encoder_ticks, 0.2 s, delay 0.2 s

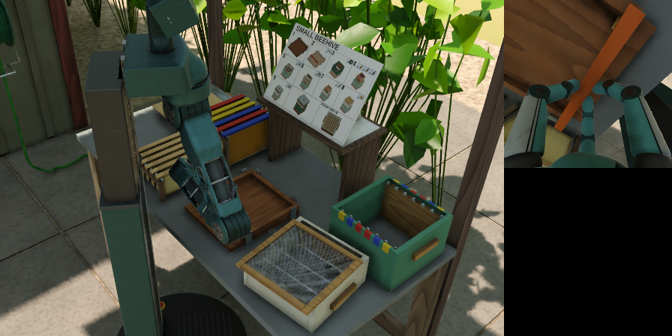R joints -118 -44 146 -52 -95 -101, 155 106 80, 17 11 -98, -84 -51 -20, 21, tips 0 -23 152, 14 8 150, -14 8 150. Torso joints 648. Base. Camera 72 -1353 1360, 11 79 -61, 99 -13 1
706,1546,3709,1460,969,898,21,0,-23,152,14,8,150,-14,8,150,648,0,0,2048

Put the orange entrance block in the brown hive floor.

703,1540,3666,1463,1002,935,6,0,-15,149,9,6,147,-9,6,147,648,0,0,2048
